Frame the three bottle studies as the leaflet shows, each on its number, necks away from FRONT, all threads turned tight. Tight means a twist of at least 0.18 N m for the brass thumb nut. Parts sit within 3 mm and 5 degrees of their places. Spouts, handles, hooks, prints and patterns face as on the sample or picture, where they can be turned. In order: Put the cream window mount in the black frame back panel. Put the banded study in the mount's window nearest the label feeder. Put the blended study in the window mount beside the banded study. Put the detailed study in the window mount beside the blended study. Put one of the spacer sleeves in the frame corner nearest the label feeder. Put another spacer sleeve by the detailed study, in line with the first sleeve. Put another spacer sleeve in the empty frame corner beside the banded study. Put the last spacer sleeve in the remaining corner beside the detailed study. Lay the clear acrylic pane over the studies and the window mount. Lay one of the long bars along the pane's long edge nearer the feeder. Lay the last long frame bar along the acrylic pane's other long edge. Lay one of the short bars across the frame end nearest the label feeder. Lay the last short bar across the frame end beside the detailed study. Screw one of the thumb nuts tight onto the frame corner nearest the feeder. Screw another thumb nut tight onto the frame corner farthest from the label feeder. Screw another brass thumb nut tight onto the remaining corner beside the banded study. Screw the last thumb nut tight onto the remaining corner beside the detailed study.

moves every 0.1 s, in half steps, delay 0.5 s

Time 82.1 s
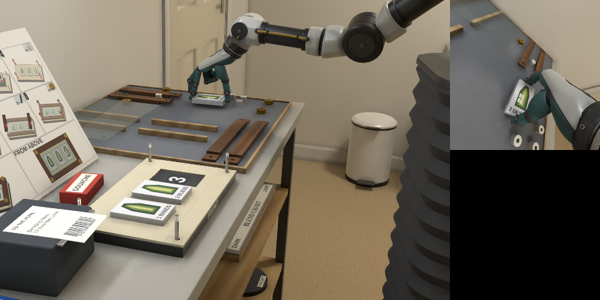C521 R493595622500600501404499529087t515495624i523598627m506596625r491541557l479541552e586547575

R455494395500528500500
R455498395500528500500
R459496400500526500500
R463496409500524500500
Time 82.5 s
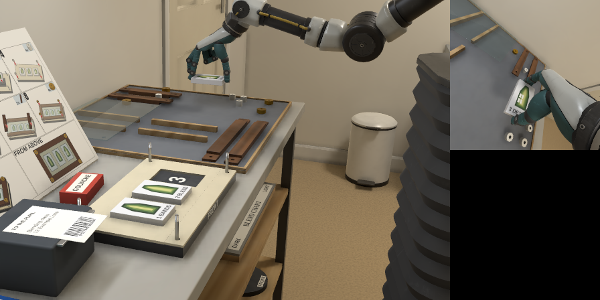C521 R491581617500600501406499533087t515495624i523598627m506596625r490542556l478542552e584547572

R473496431502518501500
R482498452502512501500
R493496477500506500500
hold
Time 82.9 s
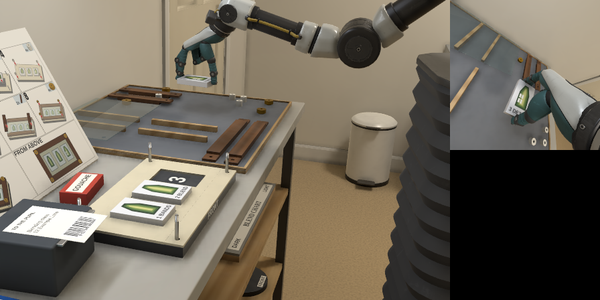C521 R481581595500600500415500552087t515495624i523598627m506596625r490543556l478542551e576547555

hold
hold
hold
hold
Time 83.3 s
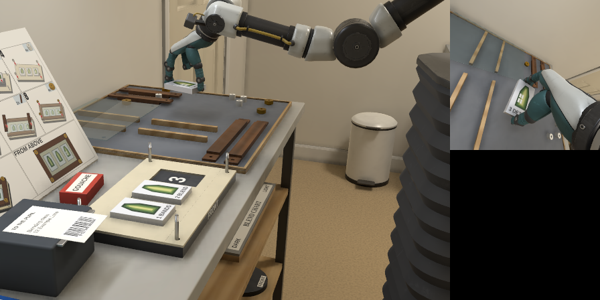C521 R477581585500600501420499560087t515495624i523598627m506596625r490543556l478542551e573545547

B497505507
B491514518
B483524531
B477532542
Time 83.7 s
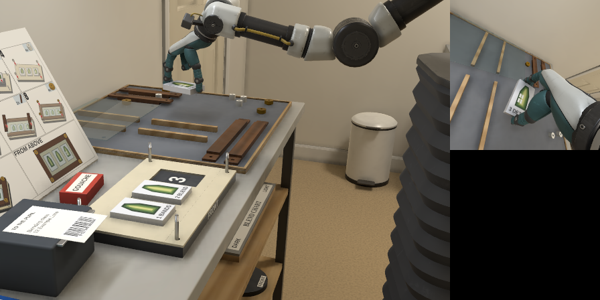C521 R477581585500600500420500560087t515495624i523598627m506596625r490543556l478542551e572545547

B472539551
B469544557
B468546560
B469544558
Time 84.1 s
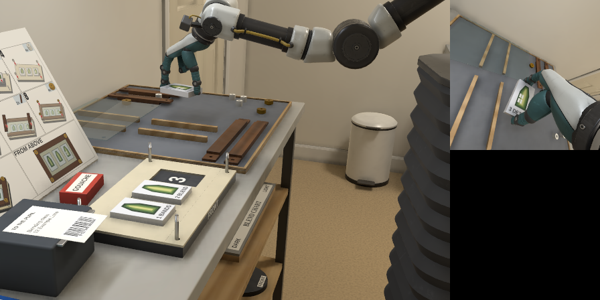C521 R475581574500600499417500556087t515495624i523598627m506596625r490543556l478542551e573546538

B471540554
B475534546
B480527537
B487519525
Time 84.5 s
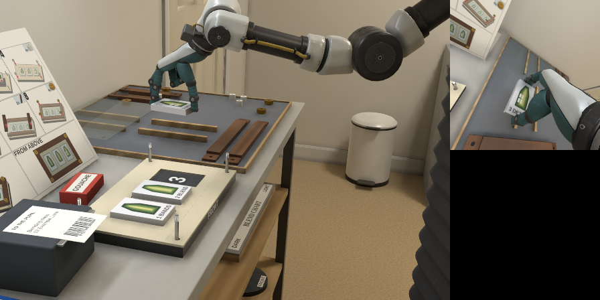C521 R476580528500600500410500543087t515495624i523598627m506596625r490543556l478542551e577546510

B494509512
hold
hold
hold
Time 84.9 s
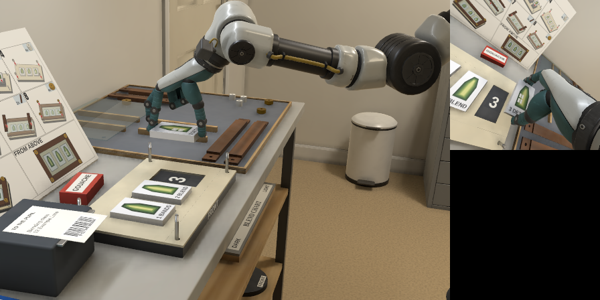C521 R482580488500600500404500529087t515495624i523598627m506596625r490543556l478542551e583545487

hold
hold
hold
hold
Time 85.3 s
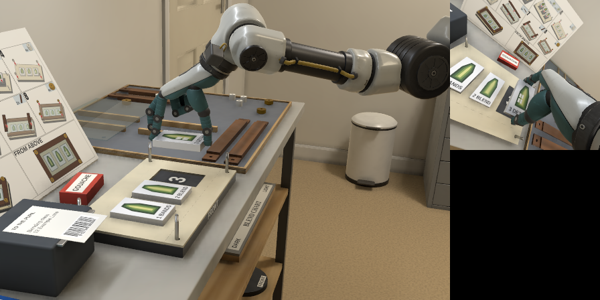C521 R482581486500600500404500528087t515495624i523598627m506596625r490543556l478542551e585545484

hold
hold
hold
hold
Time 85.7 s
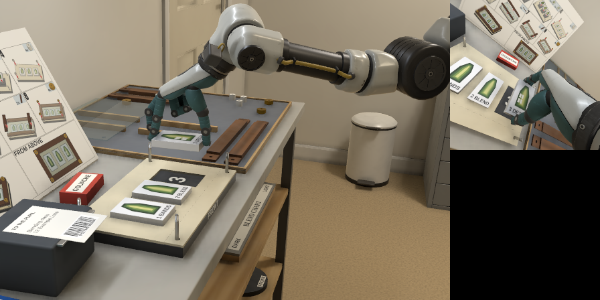C521 R482580486500600500404500528087t515495624i523598627m506596625r490543556l478542551e585545484

hold
hold
hold
hold
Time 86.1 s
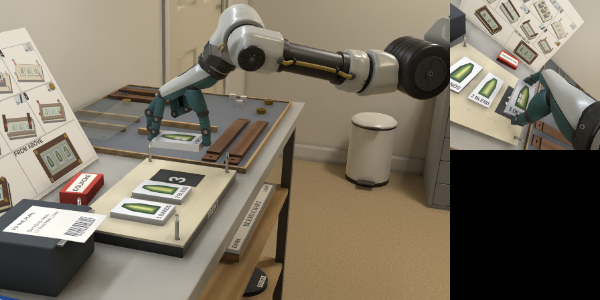C521 R482581486500600500404500528087t515495624i523598627m506596625r490543556l478542551e585545484

R501516498
R499536497501500503500
R499556497
R498558496500502504500
R499552497
R501540498
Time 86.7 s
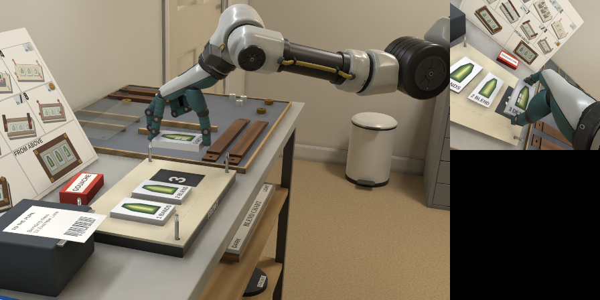C521 R482583486500600500404500528087t515495624i523598627m506596625r490543556l478542551e585545484

R501520498
hold
hold
Ri499500500l500500499
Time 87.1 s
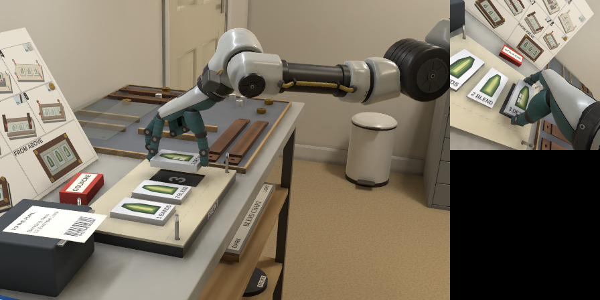C521 R481593485498600500404498529087t515495624i523598627m506596625r490543556l478542551e586546484

hold
R503496499
hold
hold
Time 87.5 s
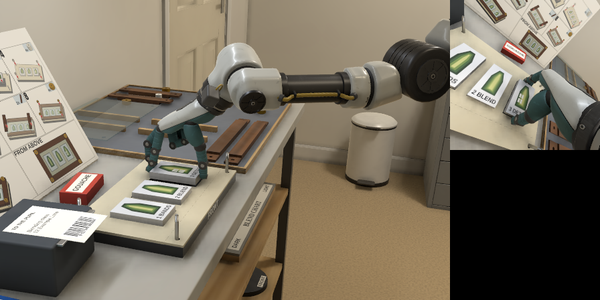C521 R481596485498600500404498529087t515495624i523598627m506596625r490543556l478542551e586546484

R503498499502498501500
R503502499
R503504499
R503504499
hold
R503498499
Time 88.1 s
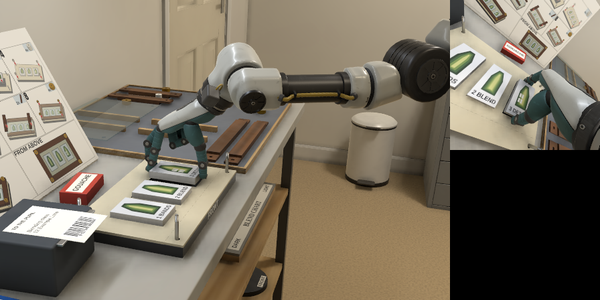C521 R481596485498600500404498529087t516496624i523598627m506596625r490543556l478542551e586546484

hold
hold
hold
hold
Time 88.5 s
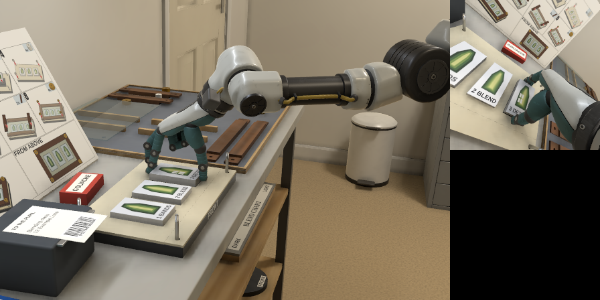C521 R481598486497600500404497528087t516496624i523598627m506596625r490543556l478542551e586547484

hold
Rt500506501m500496500
Rt499500500i500501500m500499500
Rt500498500i500502499m500502500
Rt500496500m500504500
Rt500494499i500503499m500508500r500499502l500499501
Ri501504499r500496504l501498505
Rt500498499m500504500r500499505l501499504
Rr500499503l501498504
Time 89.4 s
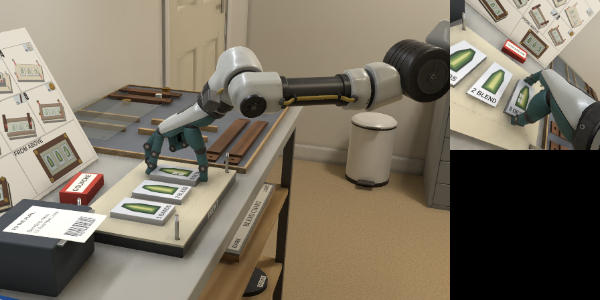C521 R481598486497600500404497528089t515494624i523599626m506597625r490543556l478542551e586547484

Ri500501500r500501504l500499504
hold
Rr500501503l500501503
Rr500500502l501500502
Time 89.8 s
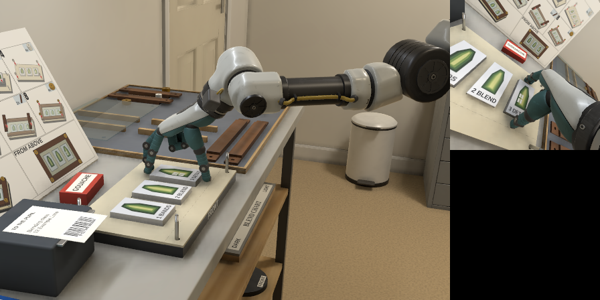C521 R481598486497600500404497528096t515489623i523603625m506605625r490541559l478540554e586547484

hold
Rr500499501
Rr500499501
hold
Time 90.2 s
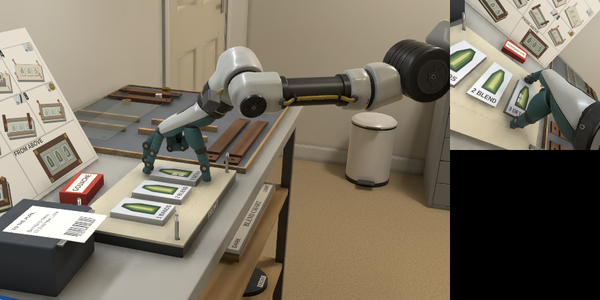C521 R481598486497600500404497528096t515489623i523604625m506605625r490542564l478539559e586547484

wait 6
R503486499
R503468499
R503446499
R503430499
R501430498
R501444498
R503464499
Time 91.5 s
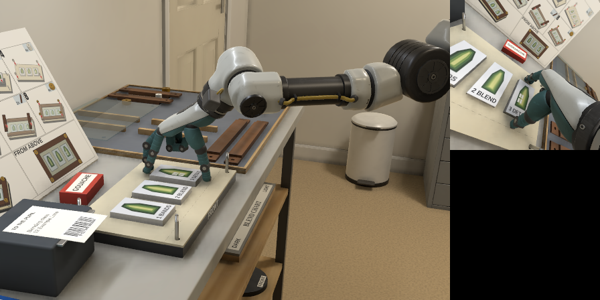C521 R481597486497600500404497528096t515489623i523604625m506605625r490541566l479539560e586547484

R504482498
hold
hold
hold
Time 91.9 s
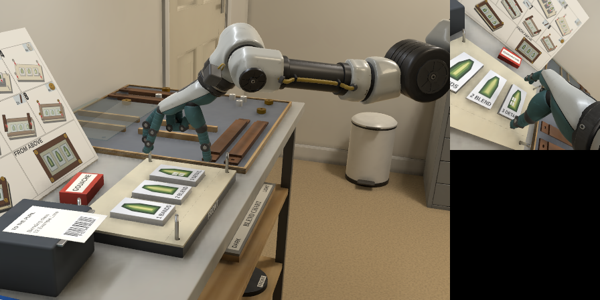C521 R481584486497600500404497528096t515489623i523604625m506605625r490541566l479539560e585546484

R505496519500504500500t500510501i500494500m500494500
R510496543500508500500t500517501i500488500m500488500
R516496575500516500500t500516501i500488500m500488500
R521496591500520500500t499514500i500489500m500488500
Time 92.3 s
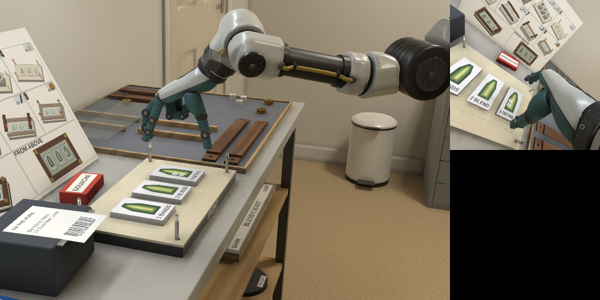C521 R481582486497600500404497528096t515489623i523604625m506605625r490541566l479539560e585546483

R522496605501522498500t499514500i500487500m500488500
R521496610499522497500t500514500i500488500m500488500
R522496613499522497500t500512500i500488500m500488500
R522496613498522499500t500509500i500488500m500488500
R522494605500522500500t500501500i500495500m500489500
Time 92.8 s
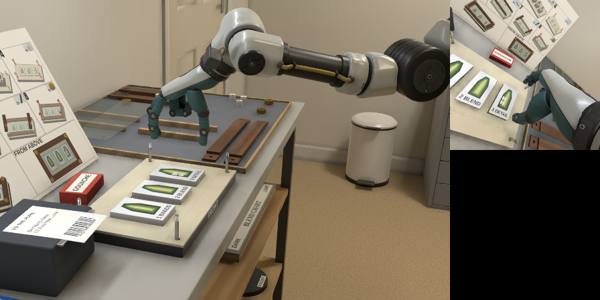C521 R483582495497600500406497535072t516505624i523591625m506593625r490541566l479539560e586548490

R520496596501520498500t500501500i500495500m500495500
R516494572501514498500t500499500i500499500m501500500
R511496548501510498500t501505499i500496499m500499499r500500499l500501499
R507496523500506500500t500501500i500499500m500499500r500500501l500501500
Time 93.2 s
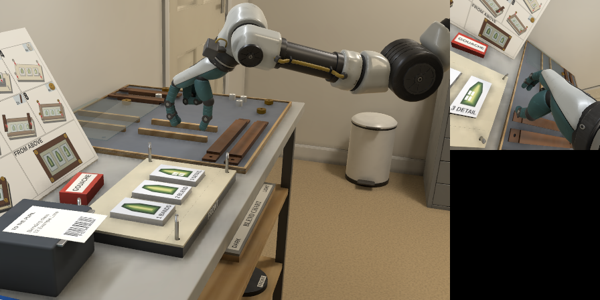C521 R486582517499600500413499549041t515521624i523576625m506578625r490541566l479539560e588550503

Rt500504499i500497499m500496499r500500499l500500499
Rt500500501i500501500m500500501r500500501l500500501
Rt500505500i500498500m500498500r500500499l500500499
Rt500500501i500501500m500500501r500500501l500500501
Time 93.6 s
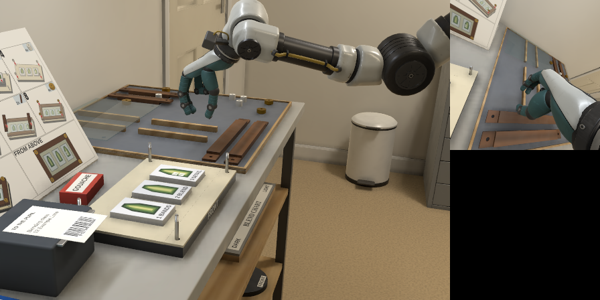C521 R490582535500600500419500558033t515523624i523570625m506571625r490541566l479539560e589549512

Rt500499500i500501500 B501497496
Rm500501500 B503489484
B505476466
Rt500499500 B507464449
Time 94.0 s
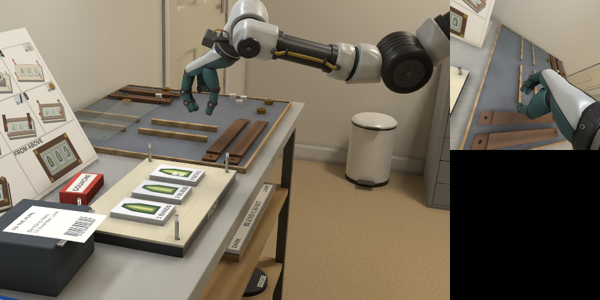C521 R490582537500600500420500560026t515527624i523568625m506568625r490540565l479539559e589549513

B508455437
B509451431
B509451431
B508454435
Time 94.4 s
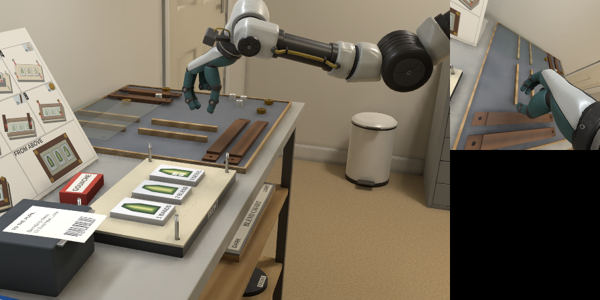C521 R493581551500600501424499565029t515525624i523569625m506569625r490540566l478539560e589549520

B507462446
B505473461
B503487480
hold
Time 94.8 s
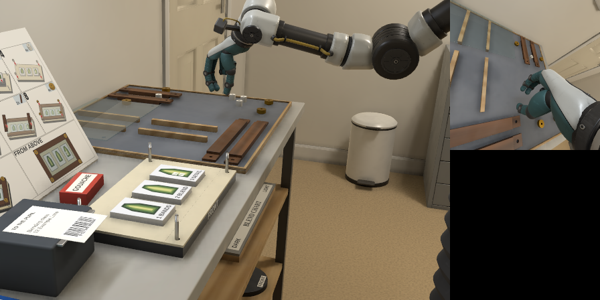C521 R505583597500600500436500577029t515525624i523569625m506569625r490540566l478539560e596549550

hold
hold
hold
hold
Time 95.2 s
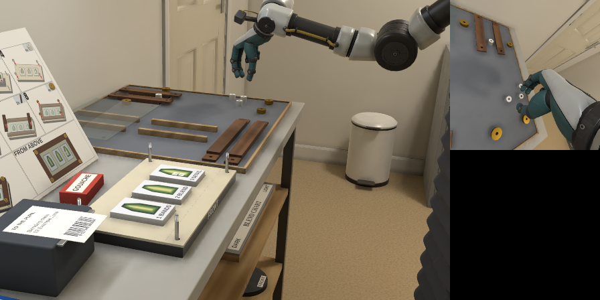C521 R519582625500600500445500584029t515525624i523569625m506569625r490540566l478539560e603549568

hold
hold
hold
hold
